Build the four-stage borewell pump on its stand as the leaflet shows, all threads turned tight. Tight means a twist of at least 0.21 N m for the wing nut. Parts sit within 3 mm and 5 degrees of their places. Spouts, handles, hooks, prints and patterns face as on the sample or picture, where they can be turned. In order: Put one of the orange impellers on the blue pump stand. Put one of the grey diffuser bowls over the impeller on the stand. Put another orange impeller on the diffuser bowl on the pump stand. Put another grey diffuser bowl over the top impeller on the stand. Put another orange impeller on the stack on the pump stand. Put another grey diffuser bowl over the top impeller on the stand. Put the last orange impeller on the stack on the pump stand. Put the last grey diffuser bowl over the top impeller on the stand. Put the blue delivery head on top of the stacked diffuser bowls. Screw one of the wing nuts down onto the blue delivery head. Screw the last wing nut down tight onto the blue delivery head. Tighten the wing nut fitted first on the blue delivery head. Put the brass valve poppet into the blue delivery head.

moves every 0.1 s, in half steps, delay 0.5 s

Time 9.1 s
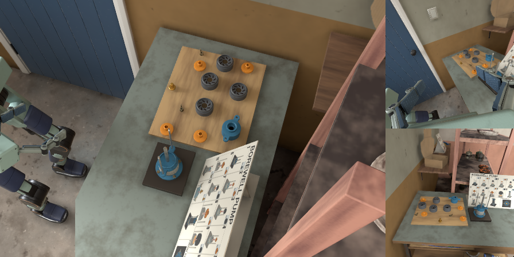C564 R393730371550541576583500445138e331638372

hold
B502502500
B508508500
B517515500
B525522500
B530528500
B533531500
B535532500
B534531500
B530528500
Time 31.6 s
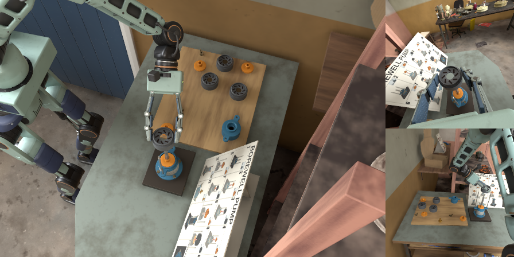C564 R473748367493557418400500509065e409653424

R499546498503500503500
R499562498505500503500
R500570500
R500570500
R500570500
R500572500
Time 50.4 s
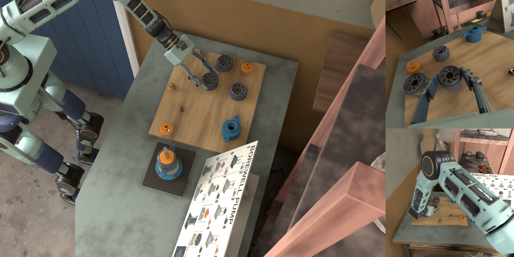C564 R508806453569556455445500417065e425689462

R470424422500528500500
R466430419498528500500
R468434414498528500500
R468434414498530500500
R466436415500530500500
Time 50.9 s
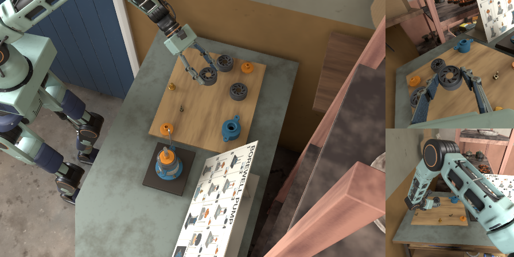C564 R506790448559556443431500428065e422679459

R466436415500530502500
R467436416500528502500
R468436414498528500500
R465440411498530500500
R465446411500530500500
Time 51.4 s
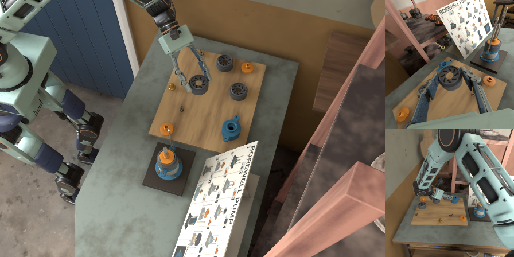C564 R497771425543556429414500448065e416664449

R464460406500530500500
R461472400498530500500
R459488399498530501500
R462500404500528502500
R468504420500522500500
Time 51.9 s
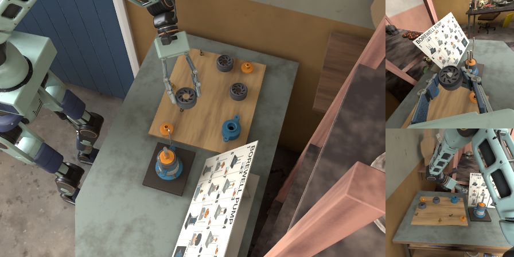C564 R487753402522556420404500474065e410654439

R477502443498516500500
R486500466498510500500
R494502484
hold
hold
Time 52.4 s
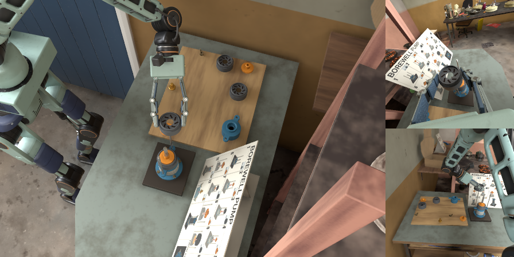C564 R476747376499556417400499501065e409653429

hold
hold
hold
R500512500
R500530500
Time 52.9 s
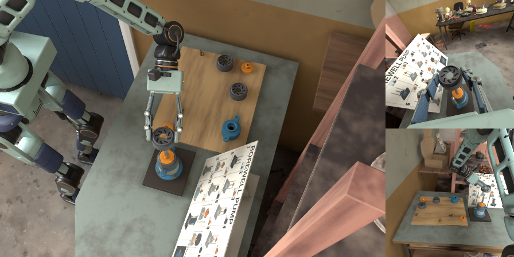C564 R473748367492556417400500509065e410653426

R500552500e522524493
R498566501
R498574500
R500578500
R500578500
R498574501
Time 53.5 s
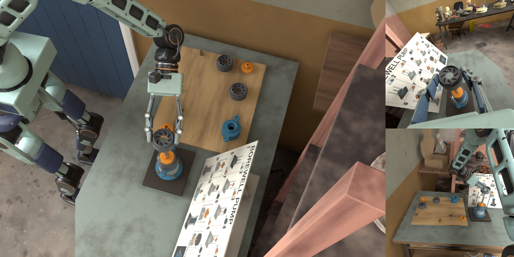C564 R472751367492556417400500509065e411655426

R500558502
R500542500
R500526500
R500516500
R500508500
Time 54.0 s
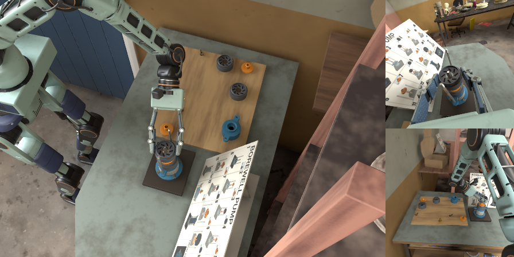C564 R472773367492555417400500509065e420666426

hold
hold
R500502502500502500513
R500500502
hold
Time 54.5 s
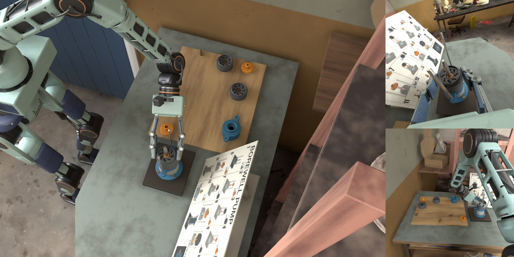C564 R472781367493555417400500509065e425672427

R500498500
hold
hold
hold
hold
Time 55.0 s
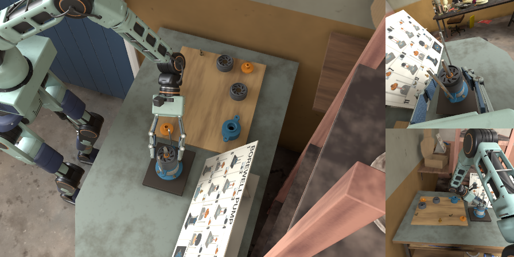C564 R472781367492556417400501510077e425672427

R500498506502494500500
R502496515502490500500
R503490530500482500500
R506488541500472500500
R506484549502468500500
R505486553502466500500
R506488551502464500500
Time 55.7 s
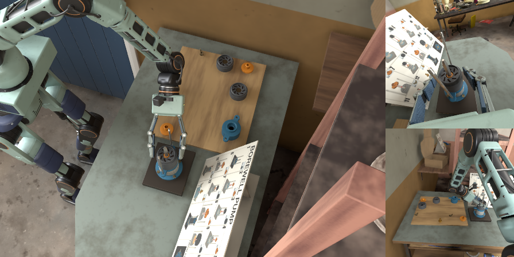C564 R472781368494556418400500507078e424671427

R505490547502464500500
R500496541504466501500
R496504542504466501461
R489512543501464502500
R483520543501464502500
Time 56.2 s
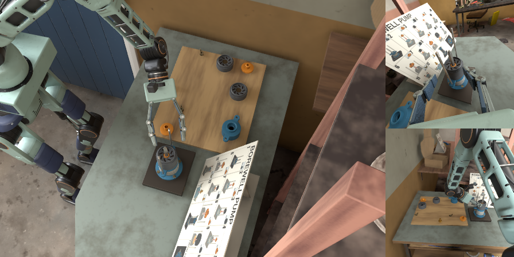C564 R474778380517557420402500479078e418663433

R478528546502464500500
R474534545502466500500e505504497
R475534543501466502500
R476532537501468502500
R483526529501474502500
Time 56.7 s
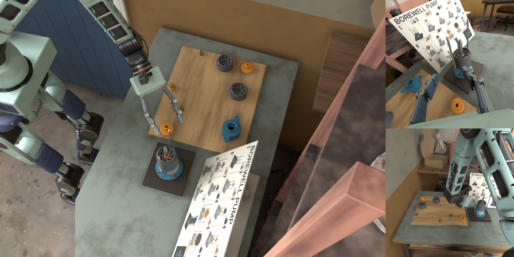C564 R473778392542559431415500448066e411656437

R486518521502480500500
R491510512502488500500
R497504505
R500502502500498500500
hold
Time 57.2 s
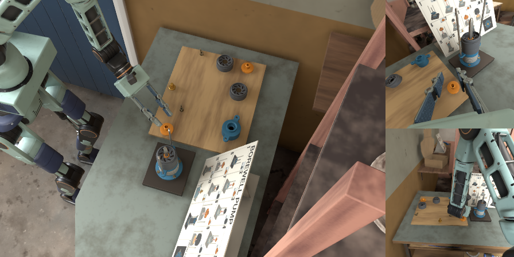C564 R466787403560561448435500424039e412657437

R500500498
hold
hold
hold
R502508499
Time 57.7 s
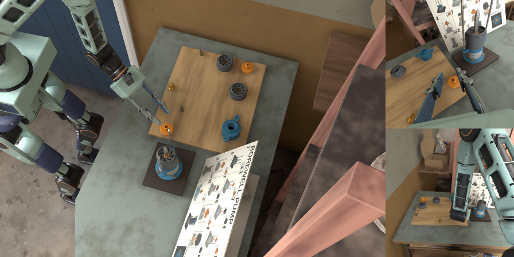C564 R464789406564562454441500419039e414658436

R505522495
R510538492
R513552491
R510552492
R506544493
R503532497
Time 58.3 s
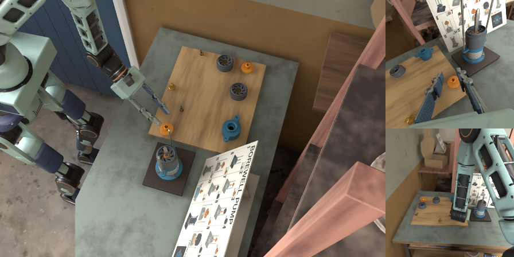C564 R465790405564562454441500419039e414659436

R500522498
R500510500
hold
hold
R500500502500500500474
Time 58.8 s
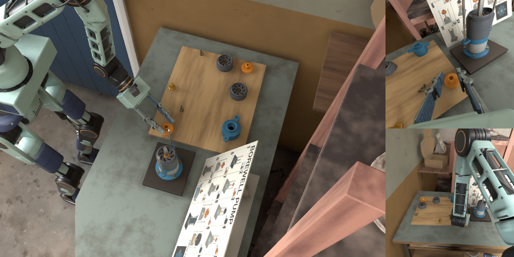C564 R467802403564562454441500419039e423671435

hold
R500500500
hold
hold
hold
R500500500500500500493
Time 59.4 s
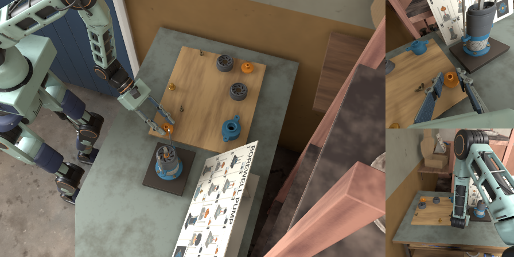C564 R468804403564561454441500419036e425674435

R500500500500500500504
hold
hold
hold
hold
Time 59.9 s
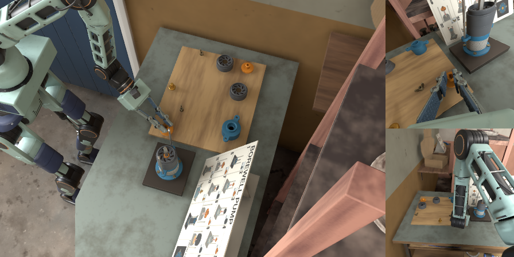C564 R468804403564561454441500419018e425674435

R500488500500506502500
R500474500500512502500
R500456498500520500500
R499442496500528500500
R500428494500534500500
R500420490500538500500
R501410486500538500500
R503404480500538500500
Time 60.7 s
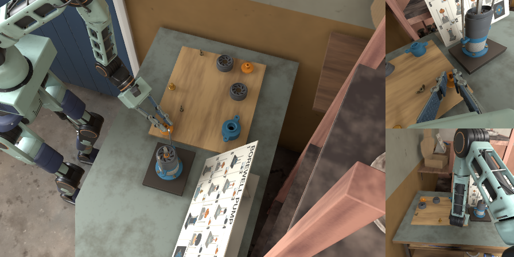C564 R468802403561562451438500422018e423671436

R503402478498538500500
R504406476498538500500
R502408476500538500500
R501414471500538500500
R503426464500538502500
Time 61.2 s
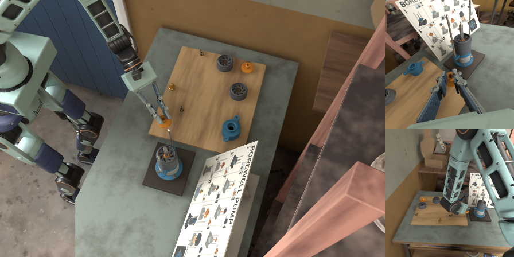C564 R468782401544562435417500444018e410655439

R507440456500538502500
R510458445498538500500
R510474435498538500500
R513490425498536500500
R514500421498534500500
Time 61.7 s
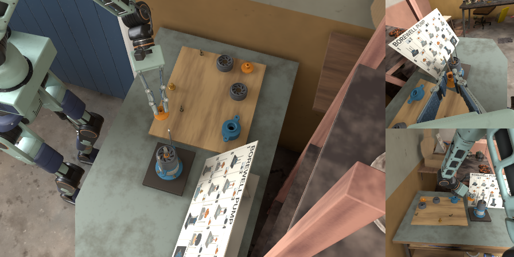C564 R468756394518562424403500477018e400646435

R511504433498528500500
R508504452500520500500
R505502472498512500500
R504500484
hold
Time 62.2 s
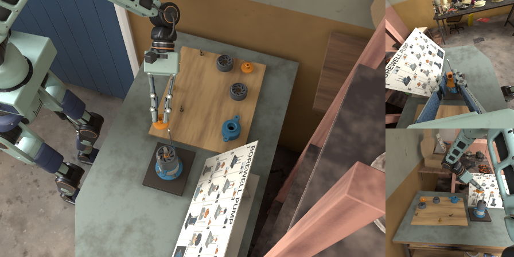C564 R471746379490562422401500513018e407651429

hold
hold
R500500500
hold
hold
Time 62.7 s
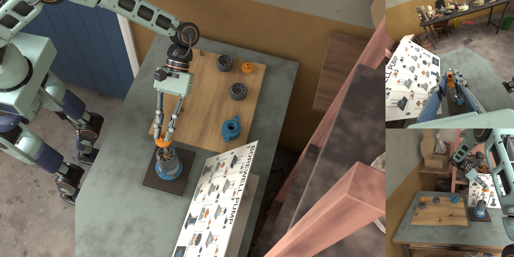C564 R473746367476561425405500530018e414658425

R500510500
R500524500
R500542500
R500552500500500498500
R498550500
R498540500
R500534500
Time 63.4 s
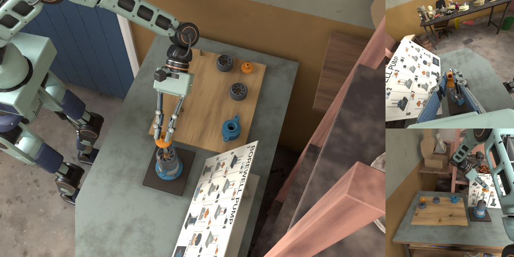C564 R473747367477561424404500529018e414658425

R500532500
R500540500
R500548500
R500546500
R500536500
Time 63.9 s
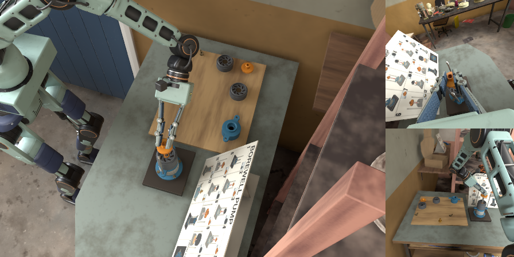C564 R472759367477561424404501530018e419663425

R500526500
R500516500
hold
hold
R500502500502500500512
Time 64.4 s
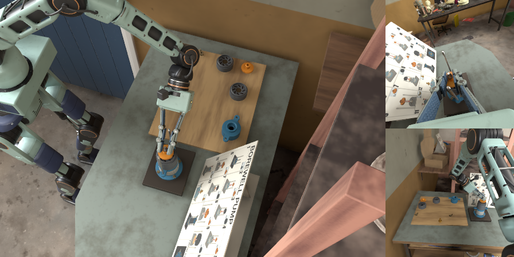C564 R473770367477561424404500530018e423669425

R500500500
hold
hold
hold
hold
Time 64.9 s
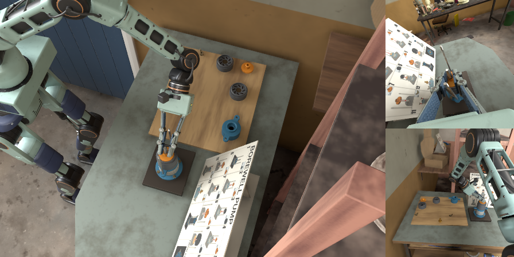C564 R473773367477561424404500529018e424671425

hold
R503496511498496500520
R508492525498490500500
R515486549498480500500
R520480567498472501500
R525480574498468501500
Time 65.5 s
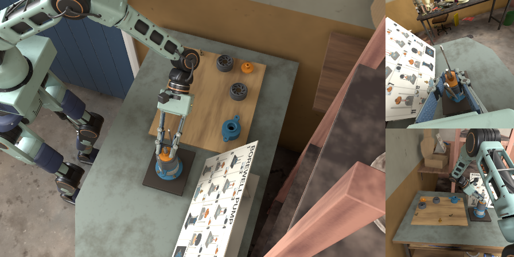C564 R473773367477562425404500529030e424671425

R530486571498468500535
R538498571498466500500
R549508576496464501500e498502533
R559520577496464501500
R564528574498466500500
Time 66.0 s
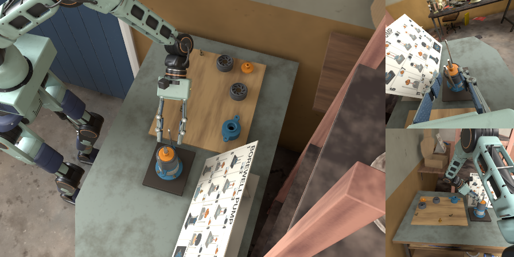C564 R476771376488560421401500516050e421667431

R563530569499466498500
R563530569497464497500
R563530569496464499500
R563530569499464498500
R561530569499462498500
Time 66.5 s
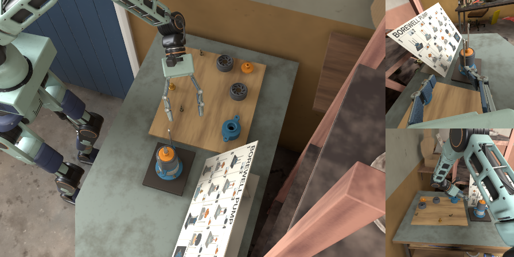C564 R489772398516558420402500480085e420666441

R563530569499462498500
R563530569499462498500
R563528569499464498500
R562528567499464498500
R558526564499466496500e510530509
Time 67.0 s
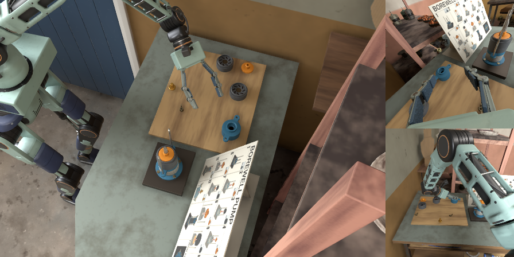C564 R507780417542556428414500449085e422674449

R545522550499472496500
R533516535500480498500
R520508519500488500500
R510504509500494500500
R503500503500496498500
